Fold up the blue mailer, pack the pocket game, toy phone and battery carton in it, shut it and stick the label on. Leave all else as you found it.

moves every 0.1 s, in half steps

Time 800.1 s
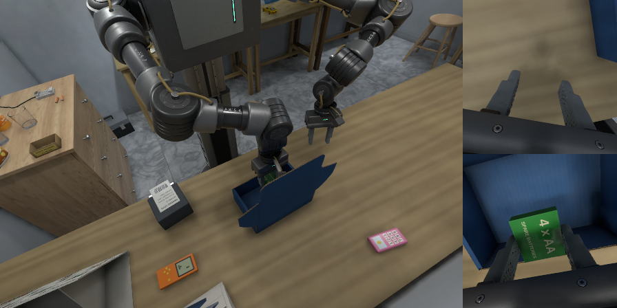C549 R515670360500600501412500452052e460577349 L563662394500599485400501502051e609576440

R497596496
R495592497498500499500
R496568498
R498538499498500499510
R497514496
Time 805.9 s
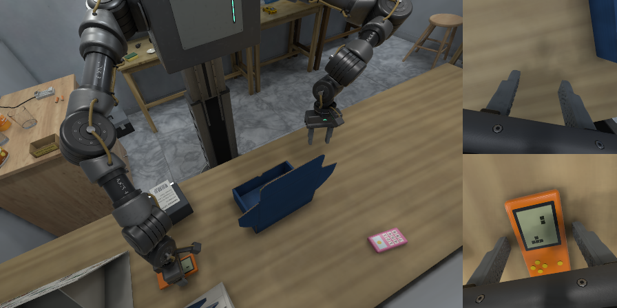C549 R437690296500600500543500410080e412579335 L563662394500599485400501502051e609576440

hold
hold
hold
hold
R500498500
R500488500
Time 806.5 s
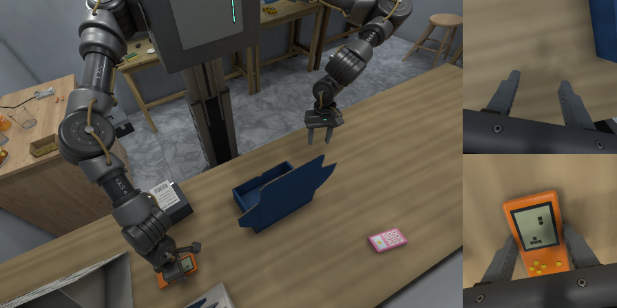C549 R437691296500600500543500410057e412579335 L563662394500599485400501502051e609576440

R500470500
R500440500
R499418502
R497436501
R499474502503500499500
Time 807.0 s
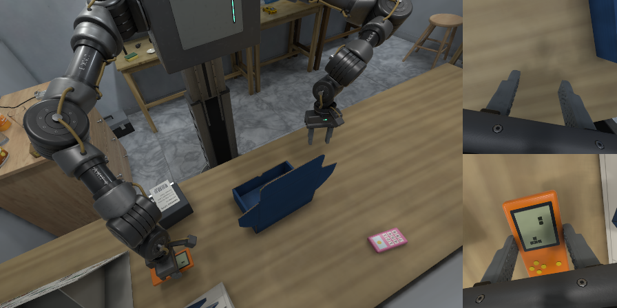C549 R437677296500600499543499410057e405568332 L563661394500599485400501502051e609576440

hold
R501500498 L501500498
hold
R515492519500514500500
R546484551500540500500e499490497
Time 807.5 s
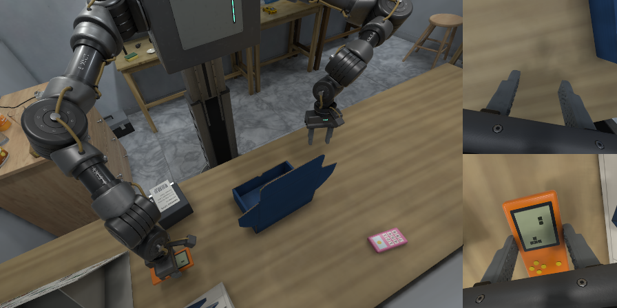C549 R438676297500600500540500408057e405568332 L563662394500599485400501502051e609576440

R570476576500560500500
R579474585500566500500
R578474587500568500500
R576476586502568501500
R576476586502570501500e539510501
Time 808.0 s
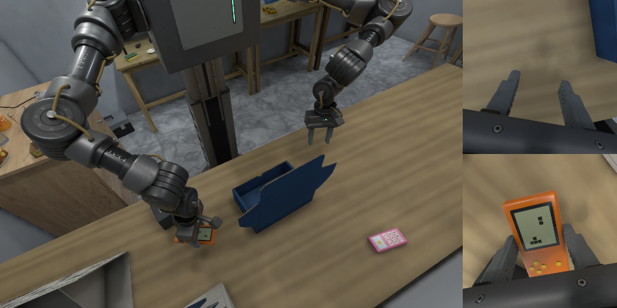C549 R457670317500600499484499401057e407568332 L563662394500599485400501502051e609576440

R578474587503570499500e548510501
R579474585500568500500e554512504
R579474585500568500500e562512505
R583476585500568500500e581496506
R592476580503566499500e592494511
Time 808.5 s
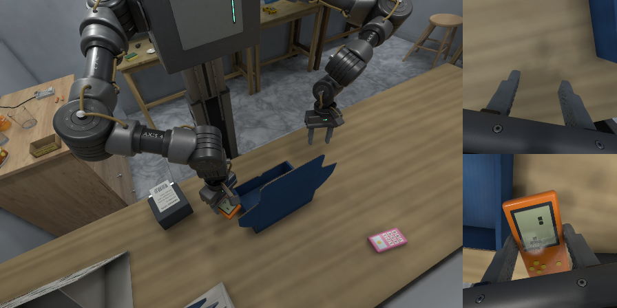C549 R477664339500600500431500428057e422570333 L563662394500599485400501502051e609576440

R604482561502554501500e603502521
R620492536500540500500e618506532
R609516504500524500500
R579540474
R544566464
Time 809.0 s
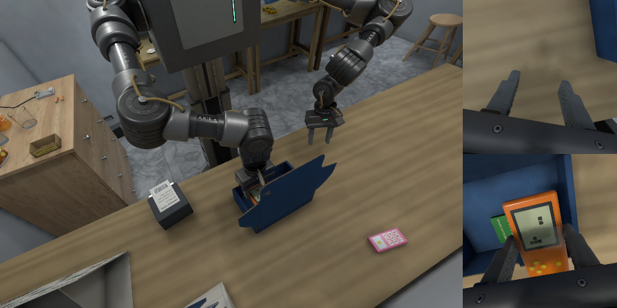C549 R503665346499600501412500452057e448573340 L563662394500599485400501502051e609576440

R516580472
R502588487
R497590496498500499500
R498576499
R498550499
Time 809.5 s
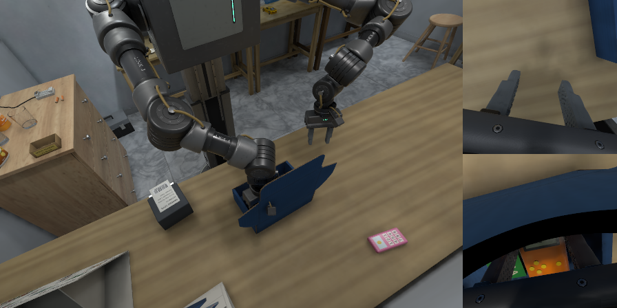C549 R506685342500600501412500453057e454585349 L563661394500599485400501502051e609576440

R496524498498500499510
R496510498
hold
hold
hold
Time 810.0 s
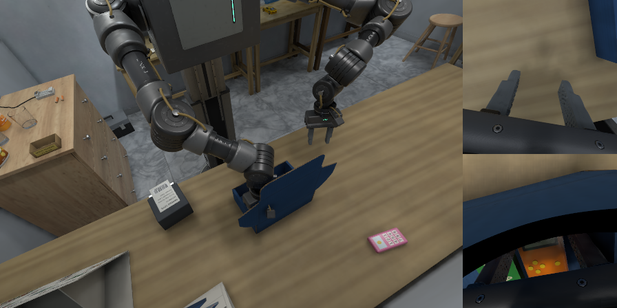C549 R505689342500600500412500453067e455587350 L563661394500599485400501502051e609576440

hold
R500450500500500500497 L542502533500506500503
R499400502 L582506569500512500507
R496374509 L606508589498514499500
R485382522500498500500e469432458 L609508592497516501500
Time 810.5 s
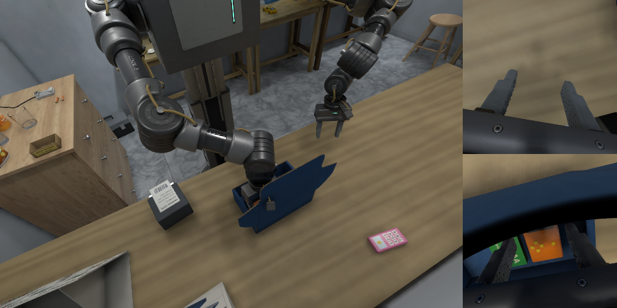C549 R505677342501600500412500453064e450579344 L573662402500599485400501507058e616574457

R455414525498490499500e447446459 L606508589499516502500
R420448519497480496495e422450455 L606506584500514500505
R390474498497470496500e397458457 L604506584500514500500
R379482475495464496496 L601506585498516499500
R376486467494460495500 L605508586498516499500
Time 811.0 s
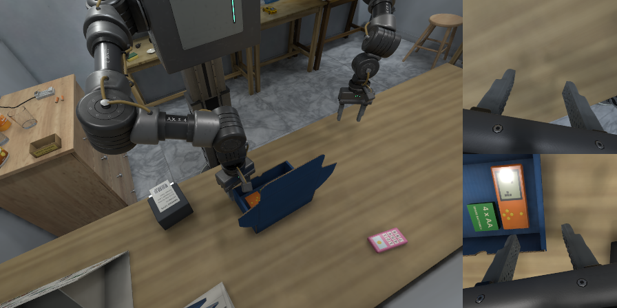C549 R485660344504600496423501437055e429567333 L603665426497599484402500521063e621565489

R379486466493458492495 L607508587500516500505
R381486465493458492500 L605508586500514500500
R390488467494462495500e365474504 L603508585498514499500
R428494479495476496500 L603508585498514499500
R470498492 L605508586500516500505
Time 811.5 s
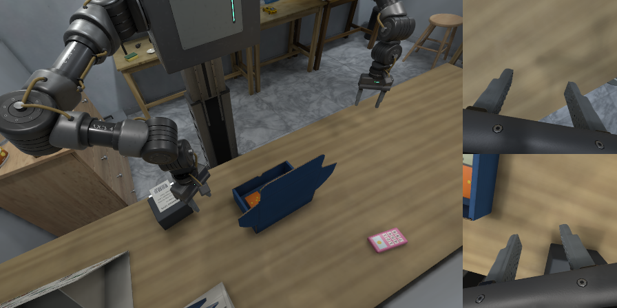C549 R458657336512599493447500415050e396562332 L630667448495599484406501534068e619559505

L608510585500516500500
L608510585500514500500
R503500499 L608508585500514500500
L597506580500514500500
L561502552
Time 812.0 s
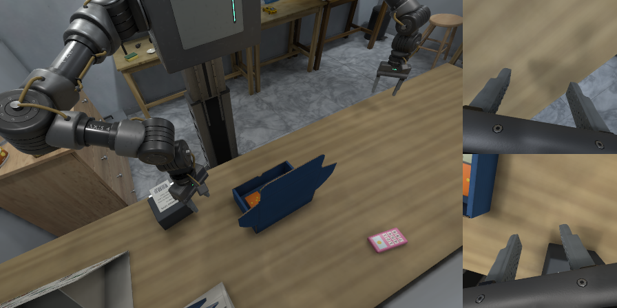C549 R458657336512599493447500415050e395562332 L657669470492598485411500546073e619561505

L524502520e501502489
Le502496496
hold
hold
B500500497
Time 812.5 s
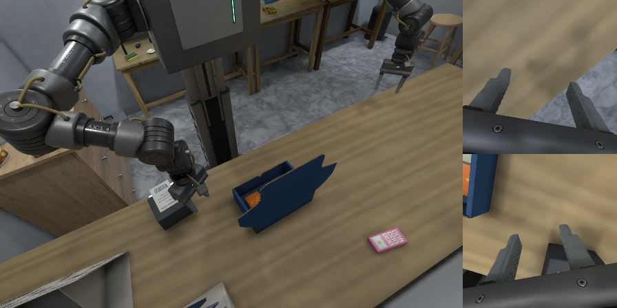C549 R458657336512599493447500415050e395562332 L660669473492599485412500547073e619561503

B500500490
B500500478
L497498496 B500500466
R496500498 L498498495500502500500 B500500455
L498498495 B500500446
